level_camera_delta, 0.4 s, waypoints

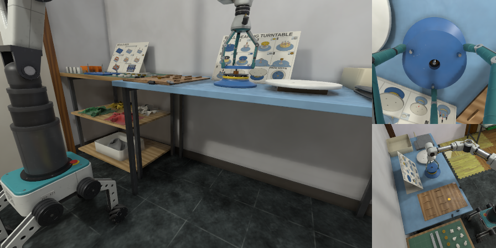R 236 10 860, 0 100 0, -82 0 57, 132, tips 0 -72 199, 64 37 199, -63 36 200. Base. Camera 879, 1 33 94, 100 -2 0

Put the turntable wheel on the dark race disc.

R500508500499500500485t500520501i476483501m522485501 B500500500
